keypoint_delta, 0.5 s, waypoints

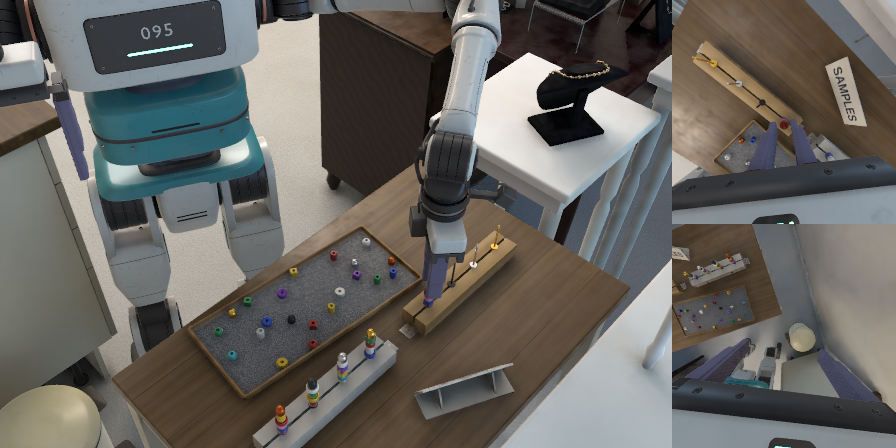R -378 582 643, 0 100 0, -95 0 -30, 128. L 153 880 727, 0 100 0, 6 0 -100, 25. Camera 966, 0 72 70, 100 0 0

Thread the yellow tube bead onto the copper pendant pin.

R501500499499500501499500500 L430490500500500505500500496
